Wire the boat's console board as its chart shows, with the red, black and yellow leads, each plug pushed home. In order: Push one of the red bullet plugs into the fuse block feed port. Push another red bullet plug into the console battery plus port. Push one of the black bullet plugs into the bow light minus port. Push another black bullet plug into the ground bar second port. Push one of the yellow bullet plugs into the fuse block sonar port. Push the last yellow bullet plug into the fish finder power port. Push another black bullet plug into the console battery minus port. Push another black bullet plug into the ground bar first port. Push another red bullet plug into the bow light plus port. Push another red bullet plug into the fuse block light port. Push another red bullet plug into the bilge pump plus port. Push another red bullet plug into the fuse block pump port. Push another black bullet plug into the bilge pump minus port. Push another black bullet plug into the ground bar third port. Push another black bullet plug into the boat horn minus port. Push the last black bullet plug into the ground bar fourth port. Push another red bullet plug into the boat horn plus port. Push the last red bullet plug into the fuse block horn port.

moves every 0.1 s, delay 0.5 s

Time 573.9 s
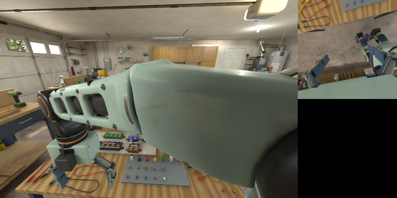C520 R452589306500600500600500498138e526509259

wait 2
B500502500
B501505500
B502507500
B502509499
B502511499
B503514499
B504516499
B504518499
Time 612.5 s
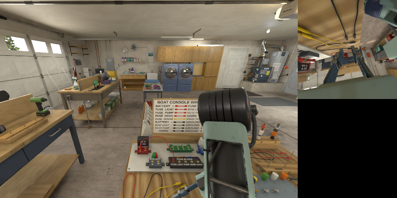C520 R534647322424565504496501400030e544526307

hold
hold
hold
R497502500500500500494
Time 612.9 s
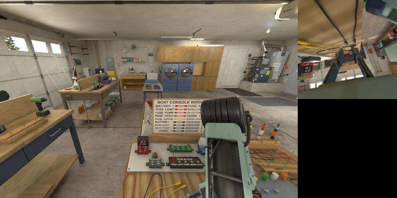C520 R535654320421561507491500400030e550533314

R494506501
R489511501500499500500
R486514501
R487514501500499500500
R490513501
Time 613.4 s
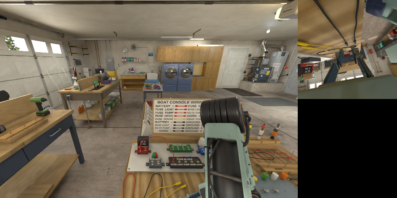C520 R535655320421562506492500400030e550533315

R493510501
R496508500
R499505500500500500500
R499504500500500500490
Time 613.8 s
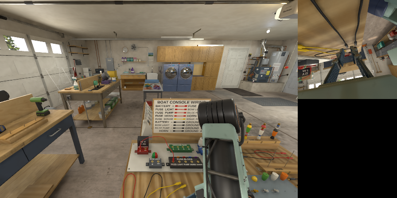C520 R531659321421561506493500400024e549536318

R499504500500500500490
R499504500500500499490
R500504501500500499492
R500504501500500499493
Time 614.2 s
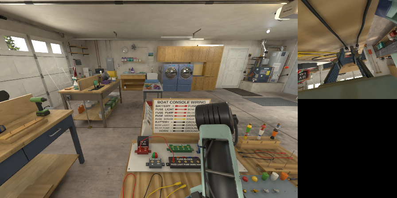C520 R528663321421561506493500400024e549539321

R500504501500500499488
hold
hold
hold
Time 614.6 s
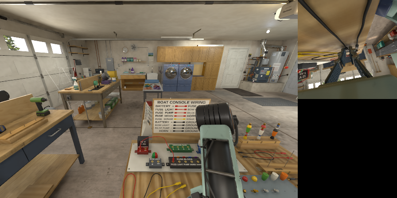C520 R527663321420560506493500400015e550540321

hold
R500500501
R500496501500499498500
R500489501500498497500
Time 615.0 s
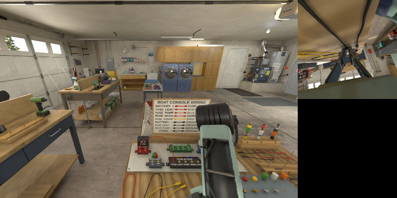C520 R527663321420560506493500400010e550540321

R500483501500496496500
R500479501500493493500
R500477502500490491500e472472471
R500476504500488489500
R499478506501486488500
R499479507502486487500
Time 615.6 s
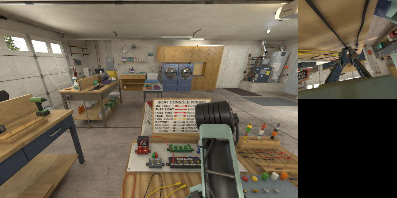C520 R527661321422562505495500400011e548536318

R499480509503486487500
R498481511503487488500
R498482513504486488500
R498483515505486488500
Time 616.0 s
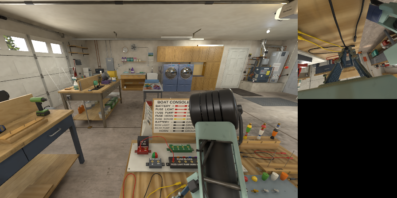C520 R527651322431572494508500400011e537524306

R497484517505486488500
R496486518506487488500
R496488519507487489500
R497489519507487490500
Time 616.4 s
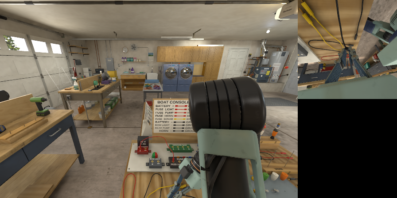C520 R527642326449585485529500404011e529516290

R496490521508486490500
R495491521508486490500
R496492521509487490500
R496494522510487491500
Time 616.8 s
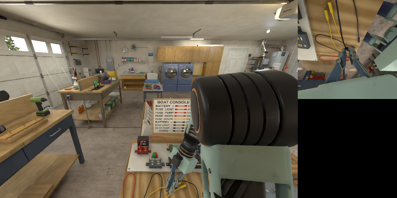C520 R526635333470594483549500413011e527513281

R495495522510486491500
R495495524510486492500
R495496524511487492500
R495499523511487493500
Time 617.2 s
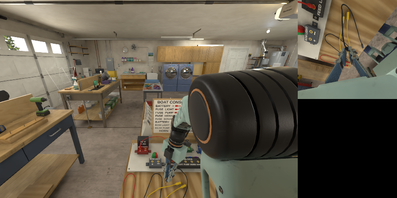C520 R524630342489599490566500425010e525512277

R495500523512486494500
R495501524512486494500
R495501523512487495500
R495503523513486495500
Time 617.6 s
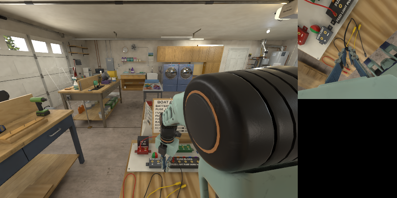C520 R522628353503600504580500440010e523511275

R495505522513486496500
R495507521513487497500
R495510520513487498500
R496514517513487498500
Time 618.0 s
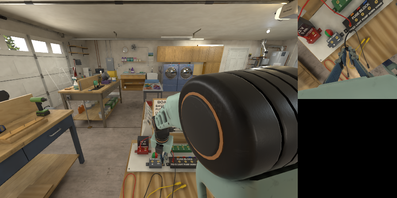C520 R520627363510597522591500458010e522511274

R498516513512489499500
R498518508509492500500
R499520504505494500500
R500519502503497499500
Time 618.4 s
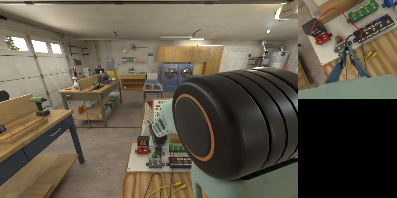C520 R517629373510590543598500478010e520512275

R500517501
R500512500500500500500
R501507500
hold
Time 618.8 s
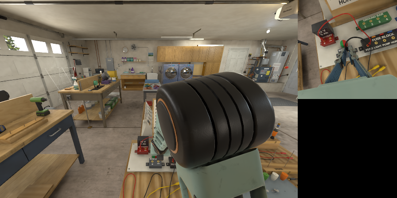C520 R516636379503581559600501495010e514514280

R500501499
hold
R500500500
hold
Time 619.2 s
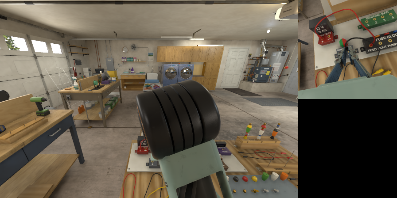C520 R516644380502580561600500497010e509518285

hold
R500502501
R501504501
R502505501501500500500
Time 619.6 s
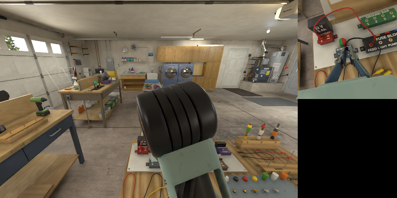C520 R516645380501580560600500497010e508518286

R501506501
R500506501
R500505501
R500504500
R500504500
R500503500
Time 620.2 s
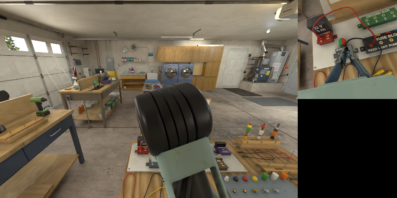C520 R516646380501579561600500497010e507519287

R500502500
R500502500
hold
hold
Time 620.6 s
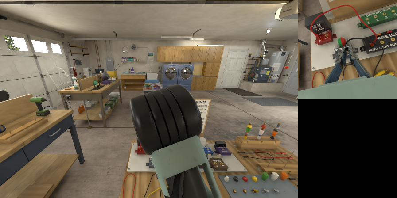C520 R516648380501579561600500497010e506520289

R500504500
R500506500
R500509500
R500511499
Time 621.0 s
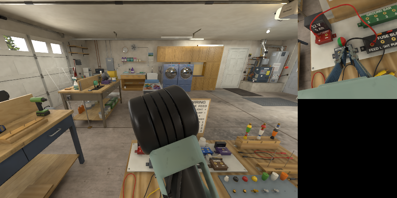C520 R516649380501579561600500497010e505521290

R500513499
R500516499
R500513499
hold
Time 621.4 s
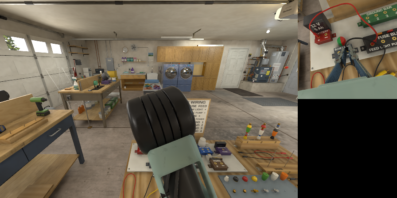C520 R516650380501579561600500497010e504521290

R500509500
R500505500
R500501500
R500499500
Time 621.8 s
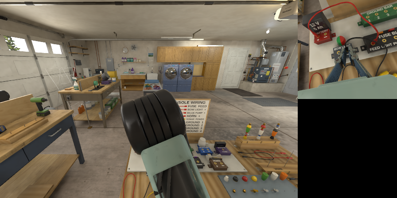C519 R516652381501577563600501497011e502523293

R500498500
hold
hold
R500500500
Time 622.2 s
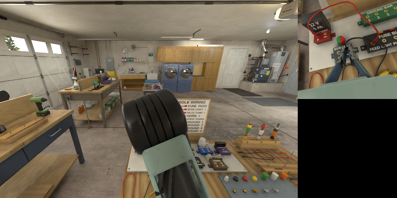C520 R516652380501578562600500497010e502523292

hold
hold
hold
R500500500500500500515
hold
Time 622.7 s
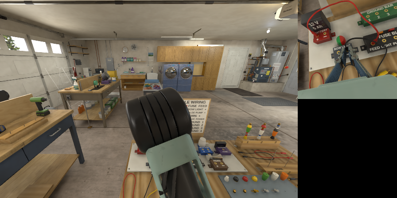C520 R516652380501579561600500497010e504522291

hold
hold
R500498499
R500494498
R500489496
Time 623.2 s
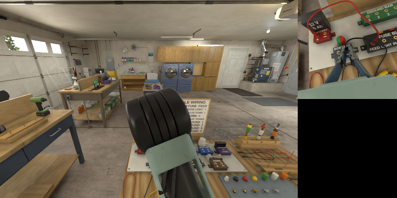C520 R516652380501579561600500497011e504522292

R500483494498500500500
R500482490494500500504
R501483488490501500500
R503484487487502500500
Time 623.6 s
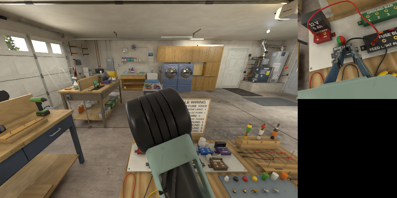C520 R516652380501579561600500497026e504522291

R504487485484503500500e537492495
R504491484482503501500e523497500
R502496482480502502500e513501505
R503499481480502502500
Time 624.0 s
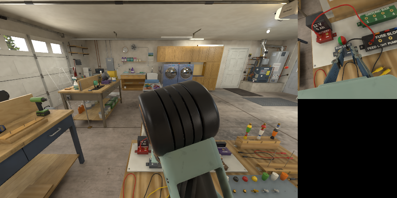C520 R516645377501582558600500497027e511517285

R504500481481502502500
R504500481480502502500
R504501481481502502500
R504502481481503502500
